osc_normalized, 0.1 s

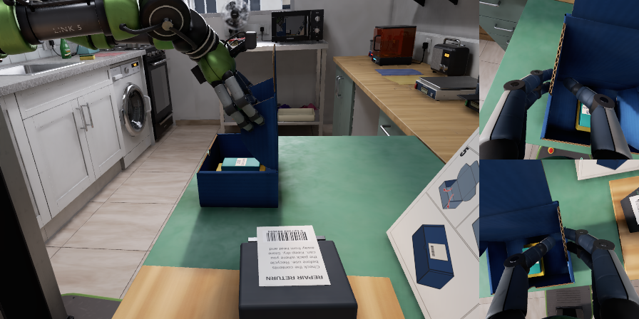R 590 23 179, 53 1 -85, 2 -100 0, 13, tips 0 -14 146, 12 15 147, -12 17 147. L 563 222 158, 69 14 -71, 20 -98 0, 13, tips 0 15 146, 12 -14 147, -12 -17 147. Base. Camera 700 -577 351, -21 90 -38, 98 21 -5

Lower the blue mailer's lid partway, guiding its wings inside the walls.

[0.000, 0.000, 0.000, 0.000, 0.000, 0.000, 0.87, 0.000, 0.017, 0.000, 0.000, 0.000, 0.000, 0.000, 0.000, 0.000, 0.000, 0.000, 0.000, 0.000, 0.000, 0.000, 0.88, 0.000, -0.016, 0.003, 0.000, -0.006, -0.003, 0.000, 0.000, 0.000, 0.000, 0.000, 0.000]
